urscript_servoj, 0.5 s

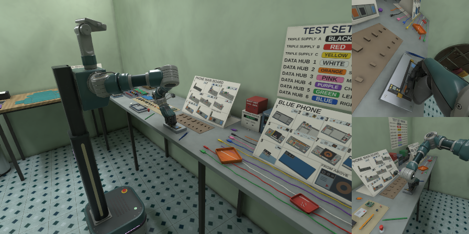R joints 99 38 -127 116 -106 99 -7, 429 -216 20, 3 -5 -100, -4 -100 5, 2, tips 17 35 104, 18 60 107, 6 43 73, -10 40 65, -21 39 58. Torso joints 696. Base. Camera -192 -1189 565, 51 76 -39, 82 -58 -5
servoj([1.7225, 0.6679, -2.2093, 2.0327, -1.8506, 1.7201, -0.1305])
rq_move(250)
set_thumb([0.017, 0.035, 0.104])
set_index([0.018, 0.060, 0.107])
set_middle([0.006, 0.043, 0.073])
set_ring([-0.010, 0.040, 0.065])
set_little([-0.021, 0.039, 0.058])
set_torso([0.696])
set_base([0.000, 0.000, 0.0000])

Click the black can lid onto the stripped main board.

servoj([1.7476, 0.6792, -2.1987, 2.0532, -1.8282, 1.7429, -0.1370])
rq_move(246)
set_thumb([0.017, 0.033, 0.106])
set_index([0.018, 0.061, 0.107])
set_middle([0.006, 0.043, 0.072])
set_ring([-0.009, 0.040, 0.065])
set_little([-0.021, 0.039, 0.060])
set_base([0.000, 0.000, -0.0001])
